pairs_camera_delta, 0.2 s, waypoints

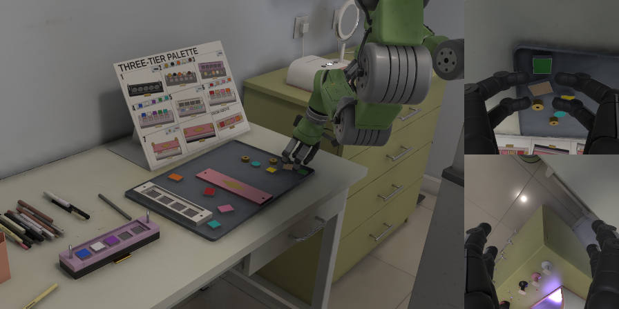R 392 -189 1603, -7 90 44, -100 -5 -5, 126, tips 18 -74 147, 18 74 147, -18 74 147, -18 -74 147. L 175 26 1485, -28 79 54, -54 33 -77, 28, tips 18 22 131, 18 -22 130, -18 -21 130, -18 22 130. Base. Camera 695, 6 -90 -44

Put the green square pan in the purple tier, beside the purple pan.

L: position x=-1 y=+11 z=+6 rotation rx=-0.1 ry=+0.0 rz=-0.1 grip=+1 thumb thumb_x=+0 thumb_y=+0 thumb_z=+0 index index_x=+0 index_y=+0 index_z=+0 middle middle_x=+0 middle_y=+0 middle_z=+0 ring ring_x=+0 ring_y=+1 ring_z=+0 | base forward=+0 left=+0 turn_left=+0.0
